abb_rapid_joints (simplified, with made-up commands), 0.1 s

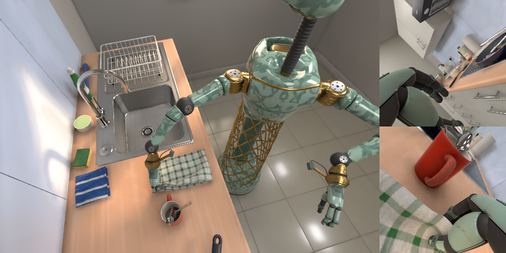R joints 91 51 25 38 19 -35 -79, 482 -440 922, 6 1 -100, 98 17 6, 6, tips 13 30 105, 18 49 105, 3 50 106. L joints 82 63 77 121 -3 50 -82, 494 178 1041, 57 -10 -82, -82 7 -57, 40, tips 13 -13 105, 18 -66 105, 4 -66 105. Torso joints 774. Camera 691 -212 1771, -54 -16 -83, -22 98 -4
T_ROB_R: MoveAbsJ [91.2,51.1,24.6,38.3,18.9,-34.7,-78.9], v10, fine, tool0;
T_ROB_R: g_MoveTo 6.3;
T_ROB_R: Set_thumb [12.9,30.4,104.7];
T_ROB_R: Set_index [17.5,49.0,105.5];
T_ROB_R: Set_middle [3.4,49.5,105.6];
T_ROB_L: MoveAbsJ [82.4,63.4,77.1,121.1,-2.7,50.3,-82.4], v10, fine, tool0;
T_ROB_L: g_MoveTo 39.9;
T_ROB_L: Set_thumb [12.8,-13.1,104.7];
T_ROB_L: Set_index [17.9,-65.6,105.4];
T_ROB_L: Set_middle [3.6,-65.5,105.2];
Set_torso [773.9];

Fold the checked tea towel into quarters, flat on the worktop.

T_ROB_R: MoveAbsJ [91.1,51.1,24.6,38.3,18.9,-34.8,-78.9], v10, fine, tool0;
T_ROB_R: g_MoveTo 0.0;
T_ROB_R: Set_thumb [12.9,35.3,104.7];
T_ROB_R: Set_index [17.5,43.0,105.5];
T_ROB_R: Set_middle [3.4,43.5,105.6];
T_ROB_L: g_MoveTo 40.1;
T_ROB_L: Set_thumb [13.0,-12.8,104.7];
T_ROB_L: Set_index [17.9,-65.7,105.4];
T_ROB_L: Set_middle [3.6,-65.6,105.1];
